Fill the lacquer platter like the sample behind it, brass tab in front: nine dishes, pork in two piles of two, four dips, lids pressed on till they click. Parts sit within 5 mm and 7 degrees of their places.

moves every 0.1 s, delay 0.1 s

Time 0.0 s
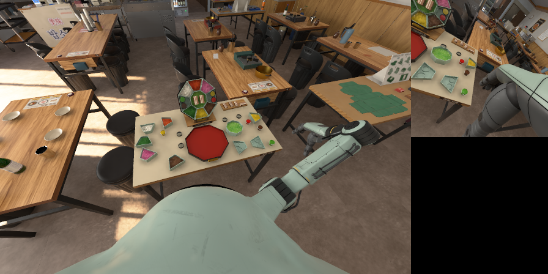C554 R622652351500600500501500600116t519487648i527625649m505626650r484626645e563637282 E501553

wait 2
Ri501500500m501500500r500488501
Ri502500500m502500500r500451492
Ri503500500m502500500r502430465
Rm502500500r503439437
Rr504471444
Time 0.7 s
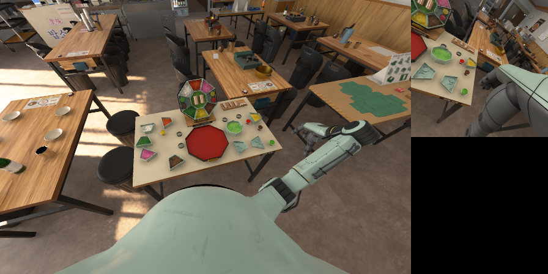C554 R622652351500600500501500600116t519487648i530625649m507626650r485555612e563637282 E501553

hold
Rr500500491
Ri500498501
R496502502t500501500
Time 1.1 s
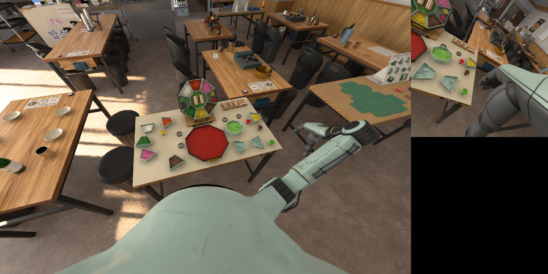C554 R622652351500600500501500600116t519487647i530625649m508626650r487549581e563637282 E501553

R490506506500499500500t500506502i500495502m500497501r500500498
R482512511500497500500t500501500i500499500m500498500r500500499
R474517516500496500500t500501500m500498500
R467522519500495500500r500500501
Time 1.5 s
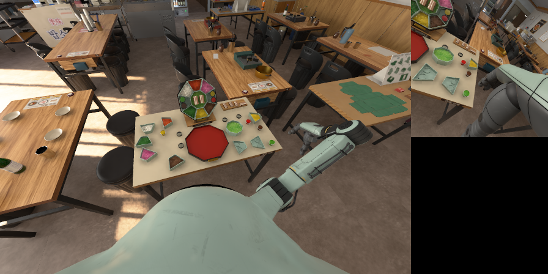C554 R617656354500600500499500600113t520490648i530619651m508623650r487549579e558641283 E501553

R462526523500495500500
R460529524500494500500
R460530524500494500500
R461530523500495500500
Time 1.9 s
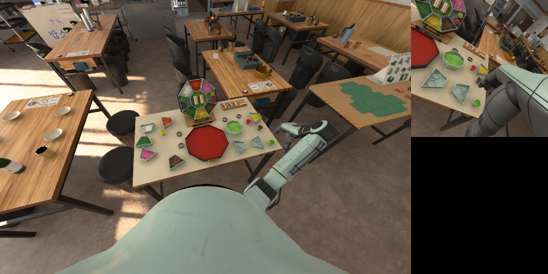C554 R598669366500600499489501599112t520490648i530618651m508623650r487549580e547647285 E501553

R462531523501495500500
R462532523501494500500
R462532522500494500500
R463533522500495500500
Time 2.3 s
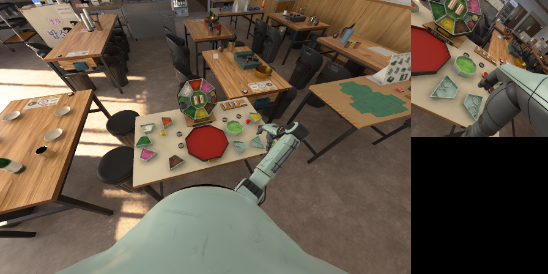C554 R581683376500600499481501598112t520490648i530618651m508623650r487549580e537652287 E501553

R463533523501495500500
R466531520501495501500
R471527517501496500500
R478520513501497500500
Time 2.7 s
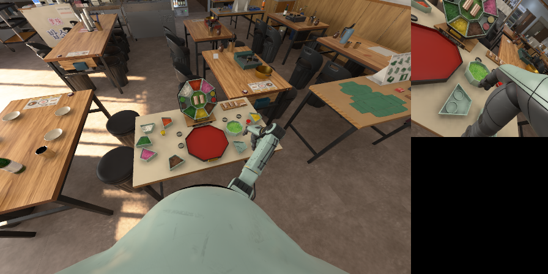C554 R567697385500600499474501597112t520490648i530618651m508623650r487549580e530654288 E501553

R485514509501498500500
R492508505
hold
hold
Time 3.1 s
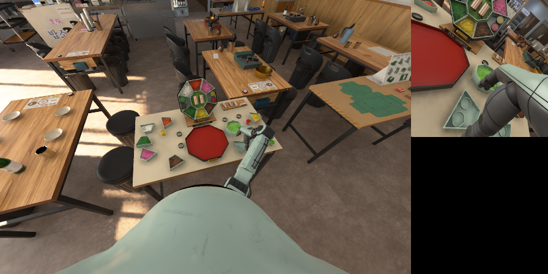C554 R562701387500600500472500596112t520490648i530618651m508623650r487549580e528655288 E501553

R500501500
R501508500500499500500
R501515500
R501519500
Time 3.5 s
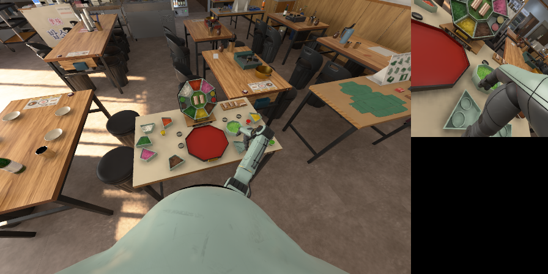C554 R563704387500600500471500596112t520490648i530618651m508623650r487549580e529655289 E501553

R501521500
R500521500
R500520500t500504501i501504499m500499500
R500517500t500508501i501501499m500495500
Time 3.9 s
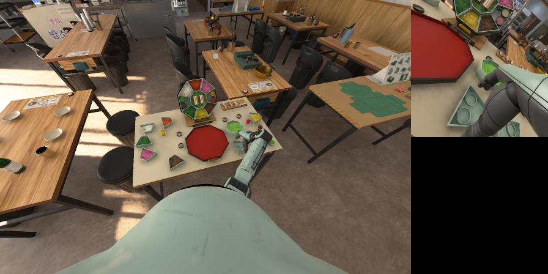C554 R563713387500600500471500596112t520490648i530618651m508623650r487549580e529655289 E501553

R500513499t500511501i501497499m500492500
R500508499t500512500i500492499m500490500
R500505500t500510500i500504499m500489500
Rt500499500m500489500
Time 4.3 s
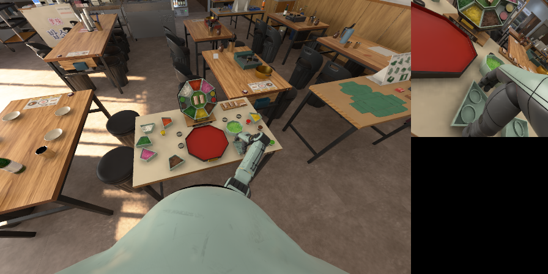C554 R563718387500600500471500596095t520501649i531615650m508614650r487549580e529655288 E501553

Rt500496500m500489500
Rt500501500i500498500m500501500
Rt500509500i500495501m500501500r500500498
Rt500515500i500493501m500500499r500500496
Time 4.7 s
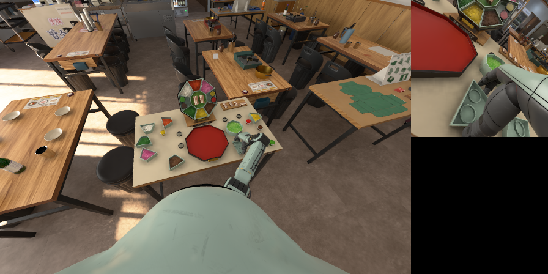C554 R563718387500600500471500596093t520502649i531620650m508606650r487549580e529655288 E501553

Rt500514500i500494501m500496499
Rm500495499r500500496
Rt500512500i499493501m500493500r500500497
Rr500500497
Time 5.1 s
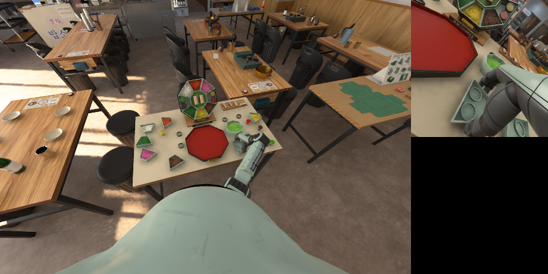C554 R563718387500600500471500596086t519507649i531617650m508607650r487549575e529655288 E501553

Rt501512500r500500497
Rr500501497
hold
R500495500r500501497
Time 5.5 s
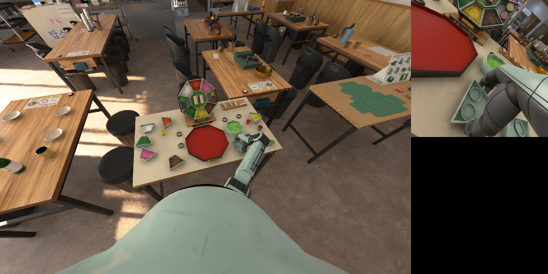C554 R563718387500600500471500596086t520507649i530616650m508607650r487549571e529655288 E501553

R500490500
R500484500r500501497
R500479500
R500474500
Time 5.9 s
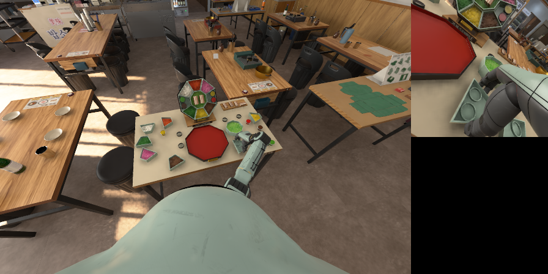C554 R563713387500600500471500596086t520507649i530616650m508606650r487550568e528655288 E501553

R498472500
R489480500
R478490500
R466495500t500511499i500494500m500493499r499501500
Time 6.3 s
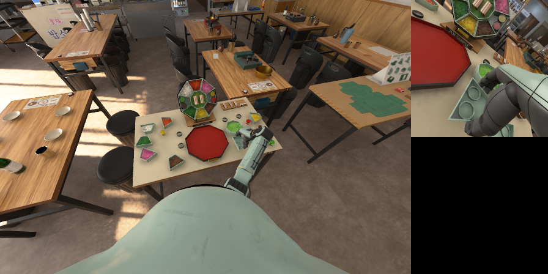C554 R559703387500600500471500596081t520510649i530615651m508605650r487551568e526656287 E501553

R457493501
R450494500
R447494500500501501500t500512500
R445495500
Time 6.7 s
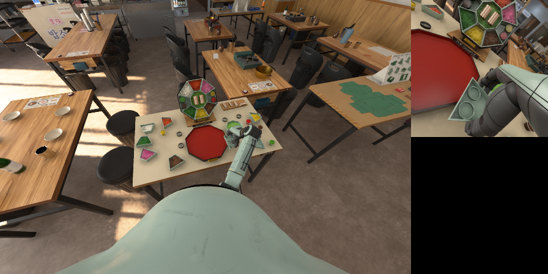C554 R540701387500600500472500596081t520510649i530614650m508604650r486552568e516661283 E501553

R445496501
R445497501
R445498501500501500500
R445499500
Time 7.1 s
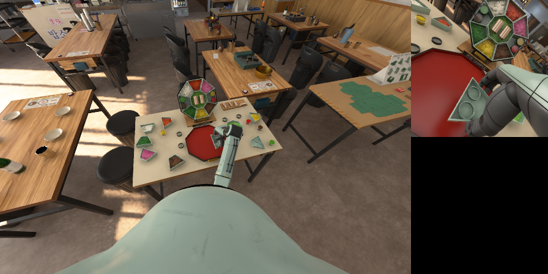C554 R513699388500600500473500596081t519510649i530614650m508604650r486552568e507664279 E501553

R445501500
R446501501
R446502500500500501500
R452503500
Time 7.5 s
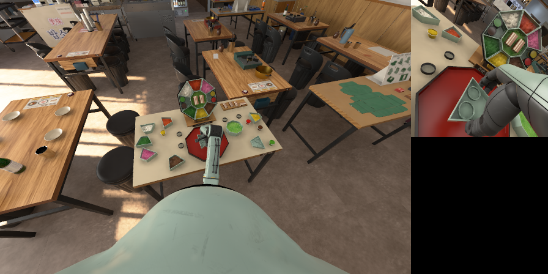C554 R492699388501600500474500596081t519510649i530614650m508604650r486552568e499665277 E501553

R461503500
R473502500
R483502500
R491501500
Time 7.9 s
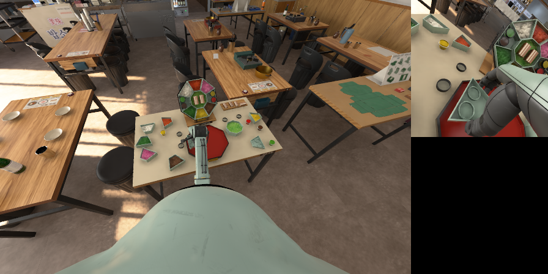C554 R476701388500600500474500596081t519510649i530614650m508604650r486552568e495665277 E501553

R496500500
hold
R500500500
R500500500500501500500
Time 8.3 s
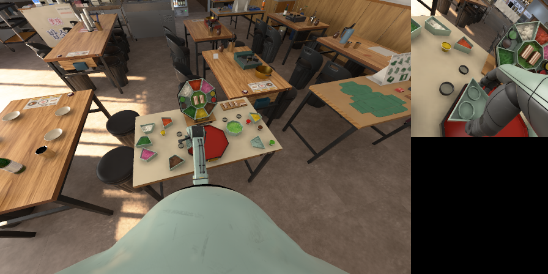C554 R474701388500600500474500596081t519510649i530614650m508604650r486552568e495665277 E501553

hold
hold
R501502503
R502505505500499500500
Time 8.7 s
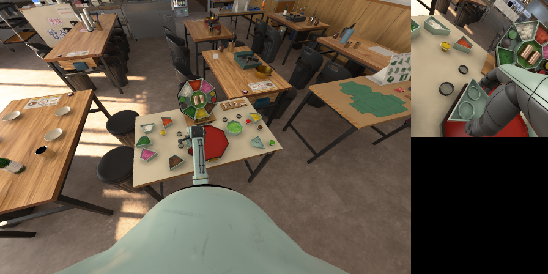C554 R474702389500600500474500597081t519510649i530614650m508604650r486552568e495665277 E501553

R502508506
R502510505
R502513503
R501516501
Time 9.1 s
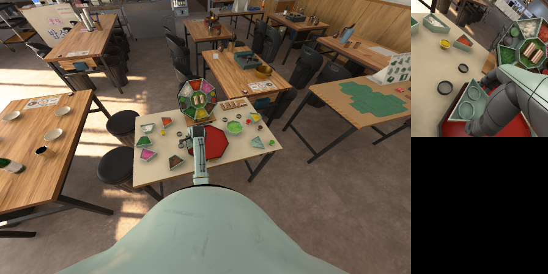C554 R475705390500600500474500596081t519510649i530614650m508604650r486552568e495664278 E501553

R500517500
R499517500
R499514500
R500510499
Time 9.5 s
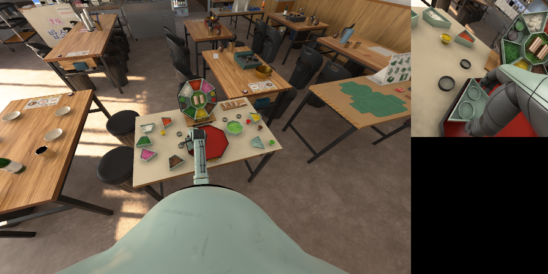C554 R475713391500600500474500596081t519510649i530614650m508604650r486552568e495664278 E501553

R500507499
R500504500t500509500i501496501m500495500
Rt500503500i500499500m500498500
Rt500499500i500501500m500501500
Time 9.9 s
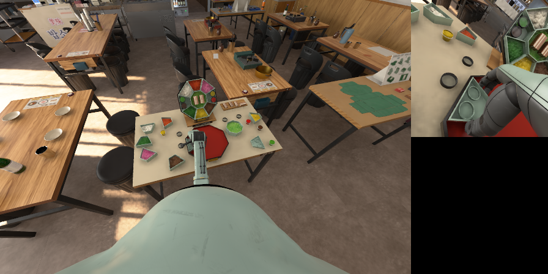C554 R475716391500600500474500596081t519510649i531614650m508605650r486552568e495664277 E501553

hold
Rt500499500i500501500m500501500
Ri500501500m500501500
Rt500497500i500503500m500503500
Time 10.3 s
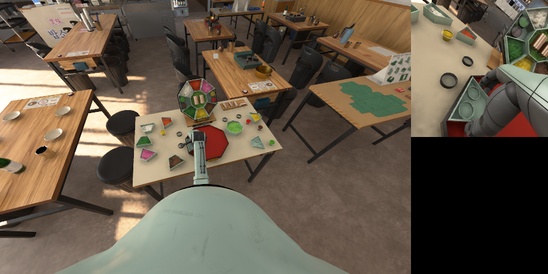C554 R475716391500600500474500596085t519508649i531616650m508606650r486552568e495665277 E501553

Rt500491500i500506500m500508500r500499503
Rt500489500i500506500m500509500r500499506
Ri500503500r500499506
Rr500499507
Ri500498500r501499506
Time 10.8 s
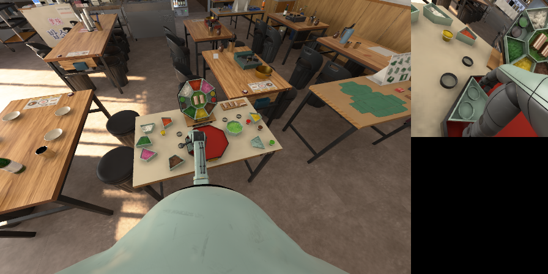C554 R475716391500600500474500596103t519497649i531622650m508615650r486550573e495665277 E501553

Ri500498500r501498505
Ri500497500
hold
Ri500497500
